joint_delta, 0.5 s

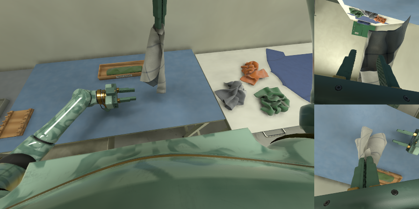R joints 115 19 -88 82 158 -129 80, 452 -72 1318, -3 -1 -100, -55 84 0, 2. L joints 21 39 -39 100 133 -59 -65, 398 64 1048, 8 -98 -18, 100 8 0, 40. Torso joints 459. Base. Camera 95 -10 1478, 47 -7 -88, -15 -99 0

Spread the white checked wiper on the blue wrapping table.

R500500500500500500500499 L533400449445410543512500
